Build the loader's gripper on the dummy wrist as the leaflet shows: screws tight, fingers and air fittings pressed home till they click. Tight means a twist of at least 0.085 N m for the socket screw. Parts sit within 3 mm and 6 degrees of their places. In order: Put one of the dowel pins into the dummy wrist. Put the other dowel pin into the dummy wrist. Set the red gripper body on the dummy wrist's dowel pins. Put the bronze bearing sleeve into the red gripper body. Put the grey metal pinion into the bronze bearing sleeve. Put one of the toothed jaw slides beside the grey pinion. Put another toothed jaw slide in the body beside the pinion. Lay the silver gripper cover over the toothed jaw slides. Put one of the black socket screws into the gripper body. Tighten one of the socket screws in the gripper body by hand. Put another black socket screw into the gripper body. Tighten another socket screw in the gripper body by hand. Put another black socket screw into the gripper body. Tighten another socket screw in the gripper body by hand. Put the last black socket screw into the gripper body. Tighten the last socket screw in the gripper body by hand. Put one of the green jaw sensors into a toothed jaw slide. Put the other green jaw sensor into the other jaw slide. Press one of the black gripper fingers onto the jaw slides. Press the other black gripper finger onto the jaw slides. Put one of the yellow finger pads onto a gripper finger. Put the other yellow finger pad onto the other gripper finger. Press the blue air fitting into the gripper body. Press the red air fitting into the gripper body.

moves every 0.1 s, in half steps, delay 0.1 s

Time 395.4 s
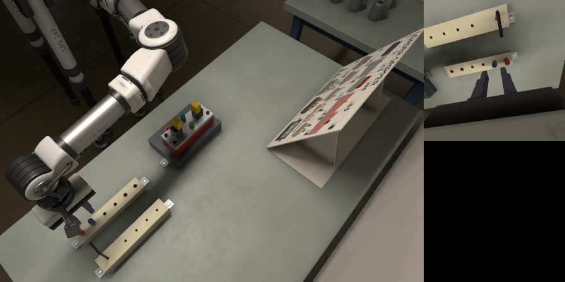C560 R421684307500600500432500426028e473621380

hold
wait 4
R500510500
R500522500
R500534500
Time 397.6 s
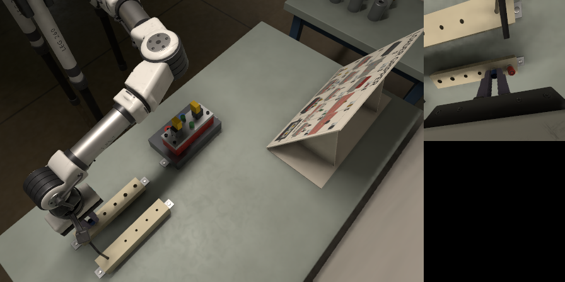C560 R421697307500600500433500426012e473627380

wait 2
R500486500
R501472502
R504460507
R506460513500502500500
R511464521500504500500
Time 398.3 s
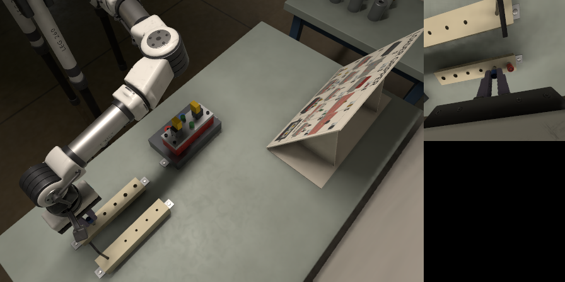C560 R421693308500600500432500426012e473625380

R517474532500506500500
R527482551500508500500
R536488570503512501500
R543492589503516501500
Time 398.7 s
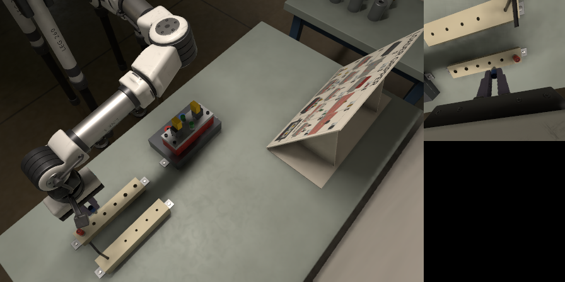C560 R425687316500600499429500430012e483620388

R548494597503516501500
R550492601501516502500
R550492601501518502500
R550492601503518501500
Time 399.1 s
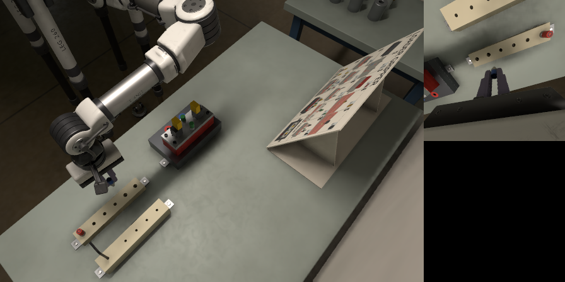C560 R435685335500600499421499438012e497618405

R550492601502518499500
R550492601502516499500
R551492602501518502500
R555492600501518502500
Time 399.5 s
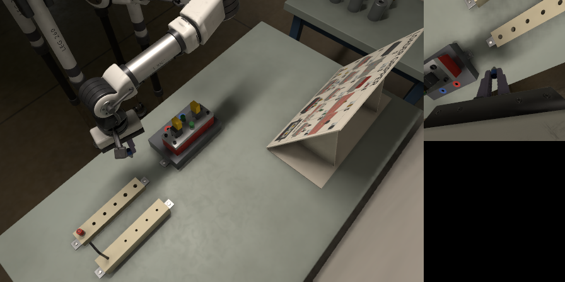C560 R444684353500600499415500447012e504616419

R559492595501518502500
R568492587502516499500
R577492579502516499500
R579494567502516499500
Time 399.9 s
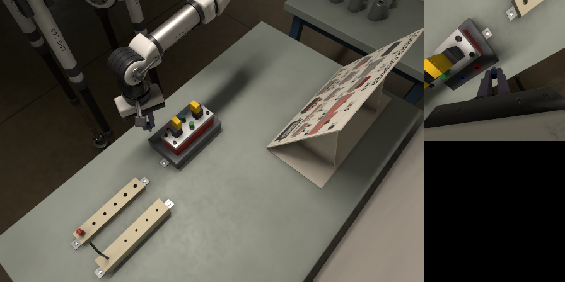C560 R457682374500600500409500459012e511615450

R573496554501514502500
R561498542502510499500
R549498531502508499500
R534506521
